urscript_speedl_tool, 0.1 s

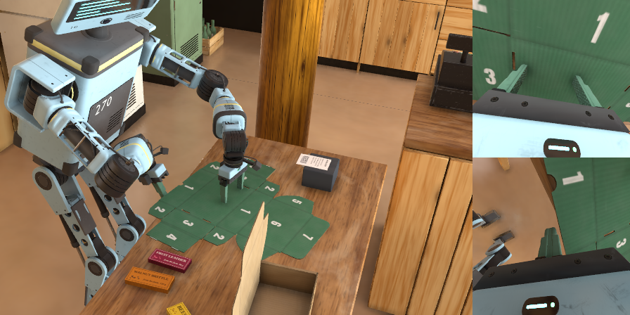R -213 1157 1586, 43 90 -7, 75 -40 -53, 0. L 26 1133 1581, 0 100 0, -55 0 -84, 90. Base. Camera 1148, 2 53 85, 100 -4 0

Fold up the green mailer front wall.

speedl(in_tool([0.007, 0.043, -0.039, 0.00, 0.00, 0.00]), a=5) # right
rq_move(254) # right
speedl(in_tool([0.000, 0.000, 0.000, 0.00, 0.00, 0.00]), a=5) # left
rq_move(46) # left
set_base([0.000, 0.000, 0.00])
